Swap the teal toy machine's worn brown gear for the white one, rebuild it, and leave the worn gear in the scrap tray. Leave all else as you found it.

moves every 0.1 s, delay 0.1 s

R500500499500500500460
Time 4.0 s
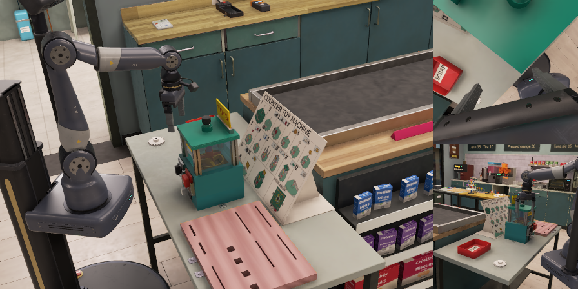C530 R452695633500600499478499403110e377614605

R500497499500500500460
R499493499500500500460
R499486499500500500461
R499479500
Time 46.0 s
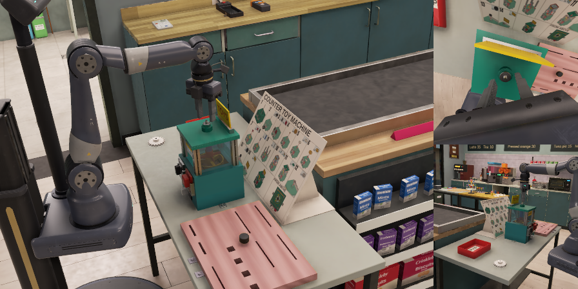C530 R479685613500600499579499439040e400616589

R500511499
hold
hold
hold
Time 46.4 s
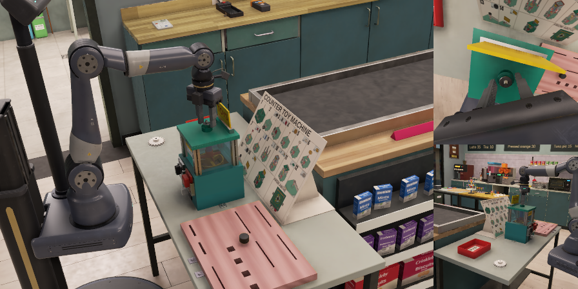C530 R479688613500600499579500439040e400616589

hold
hold
R499499499
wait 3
R500500500
R500500500500501500460
hold
R500500499
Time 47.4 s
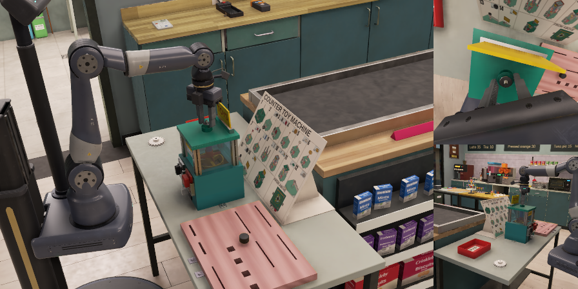C530 R479688613500600499579500438026e400616589

hold
hold
hold
R500499500
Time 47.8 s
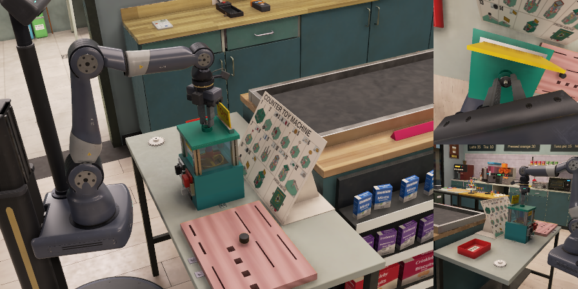C530 R479688613500600499579500438023e400616589

R500493500
R499485499
R498476500
R496471503
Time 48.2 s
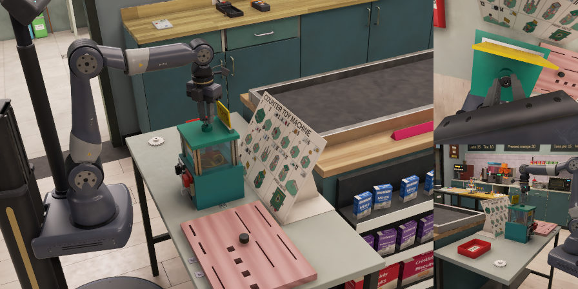C530 R479682614500600499579500438023e399616589

R488476511500502500500
R479486520500504500500
R474501531500505500500
R474513539500507500500
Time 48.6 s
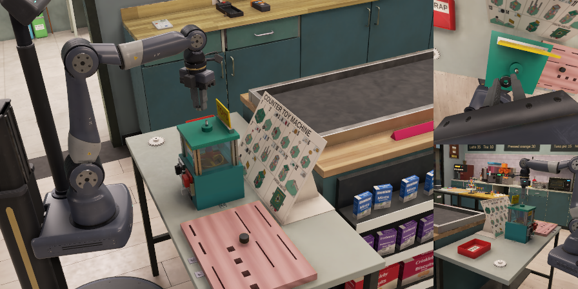C530 R472676623500600499576499434023e395615589

R478523542501508501500
R484529542501507501500
R491534540501507500500
R496536539501508500500
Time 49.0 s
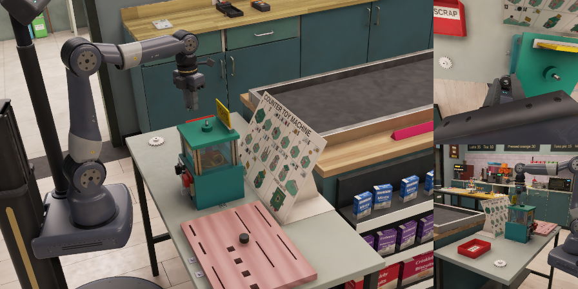C530 R466688641500600499568499426023e398616594

R502538538501507500500
R506540537500506500500
R511540533500504500500
R514541531
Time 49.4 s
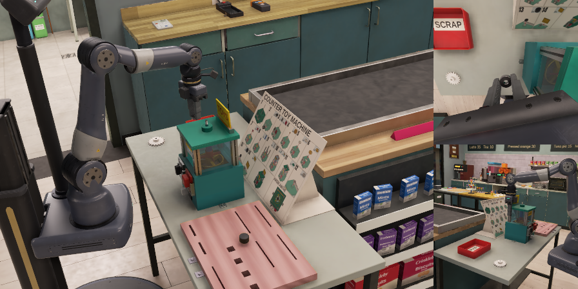C530 R469705657500600498561499421023e408621606

R517543530
R519542527
R521542524
R521543521
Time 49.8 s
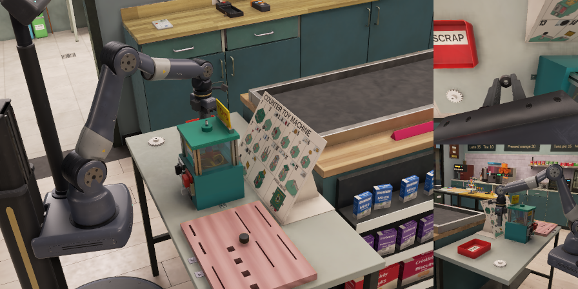C530 R477725670500600498561499421023e421631619

R521545518
R520546515
R514544510
R508537504
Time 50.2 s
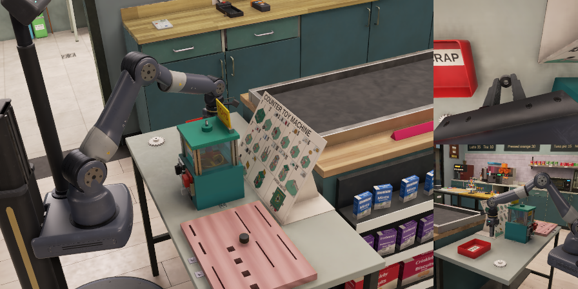C530 R485744676500600498561499421023e432643628

R503527501
R501516499
R499506499
hold
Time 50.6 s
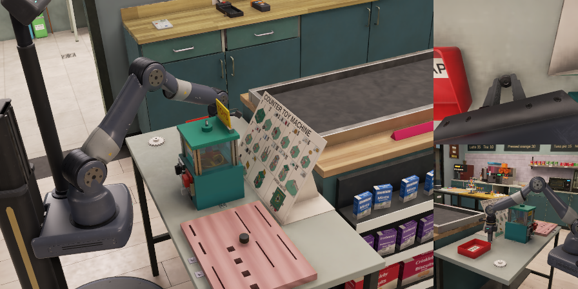C530 R486753677500600499561499421023e435647630

hold
R499500499500500500517
hold
hold
hold
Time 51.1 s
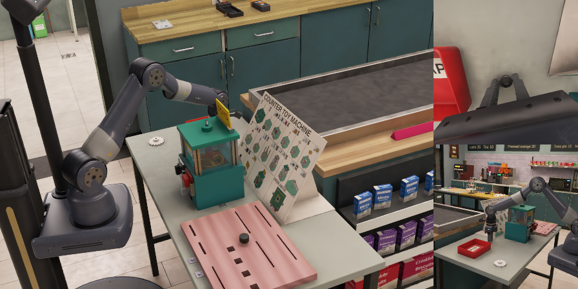C530 R486753677500600499561499421040e435647630

R500495499
R500489499
R498478498
R495465496
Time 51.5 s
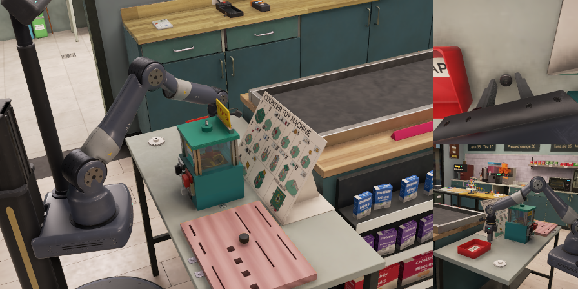C530 R486750677500600499561499421040e433645629

R490456492501500500512
R483453486
R479451481500500500500
R478453478
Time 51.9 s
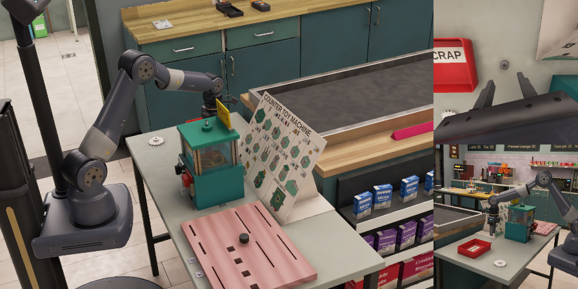C530 R481731673500600500561500421052e423633621

R479455476
R480456473
R481456470
R484458468
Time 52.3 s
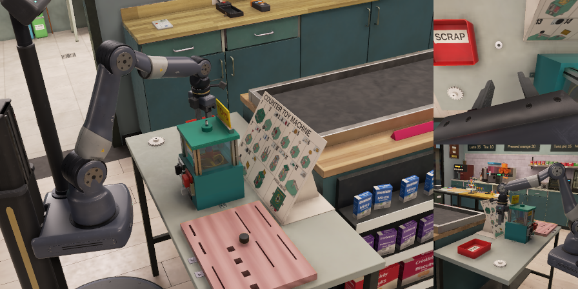C530 R471712662500600500561499421052e411622608

R487459466499502500500
R491460464499505500500
R495461462500507501500
R500462460500508501500
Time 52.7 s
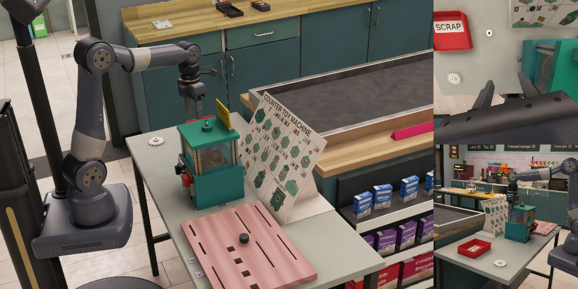C530 R466694648501600499557499418052e400617596

R506465457500509500500
R511469457500509500500
R518476456499508500500
R525484456499508500500
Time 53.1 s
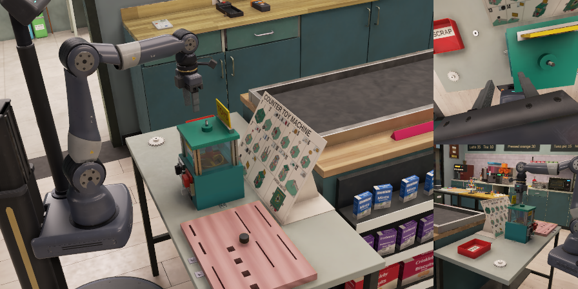C530 R468680629500600500545500411052e394615589

R526497463500507500500
R524511471500506500500
R517522482499504500500
R509530491
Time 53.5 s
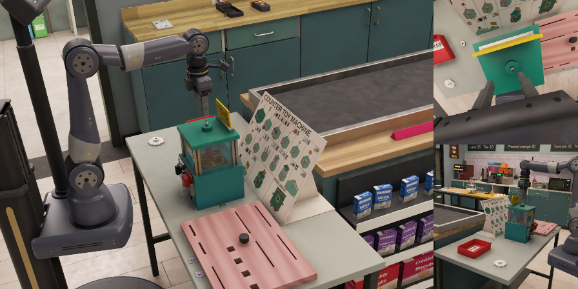C530 R478681615500600500536500407052e399616589

R503528497
R500521499
R500512500
R500505500
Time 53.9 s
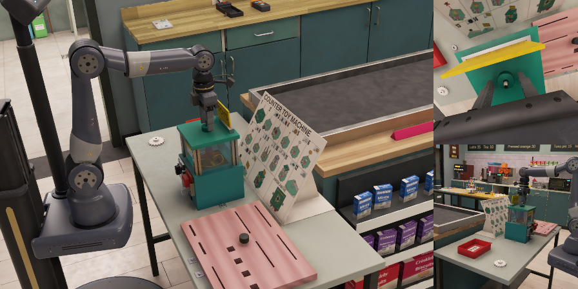C530 R479691613499600499536499407052e401616589

hold
R499499499
hold
hold
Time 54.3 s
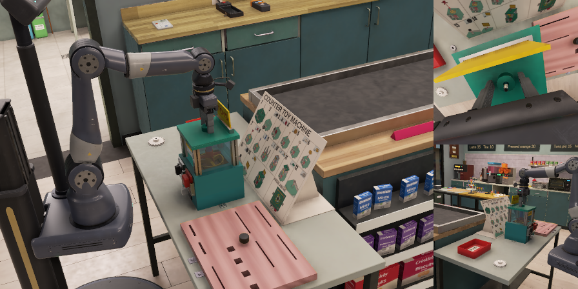C530 R479692613500600499536499407052e401616589

R499500499
R498500499500500500460
R499499499500500500460
R500499499500500500460
R500500499500500500460
